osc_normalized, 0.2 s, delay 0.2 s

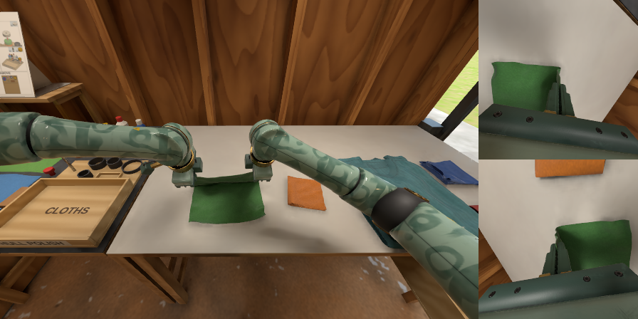R 587 -59 909, 41 3 -91, -91 -6 -41, 2. L 562 149 914, 41 2 -91, 91 6 41, 2. Base. Head 0 40. Camera 181 0 1312, 76 0 -65, 0 -100 0

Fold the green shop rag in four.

[-0.095, -0.004, -0.044, 0.005, -0.074, -0.001, 0.95, -0.107, -0.008, -0.050, 0.006, -0.063, 0.000, 0.99, 0.000, 0.000, 0.000, 0.000, 0.000]
